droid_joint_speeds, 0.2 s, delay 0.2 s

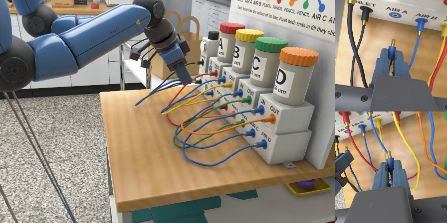R joints -28 7 102 -4 -75 33, 546 10 144, 53 20 -83, -2 -97 -25, 11. L joints -8 8 89 -4 -66 8, 601 162 75, 53 0 -85, 0 -100 0, 11. Torso joints 831. Base. Camera 286 -693 415, 26 85 -46, 96 -27 5

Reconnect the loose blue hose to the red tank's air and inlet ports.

[0.00, 0.25, -0.33, 0.10, 0.14, 0.00, 1.00, 0.03, 0.23, -0.40, 0.01, 0.18, -0.02, 0.99, 0.000, 0.000, 0.000, 0.00]
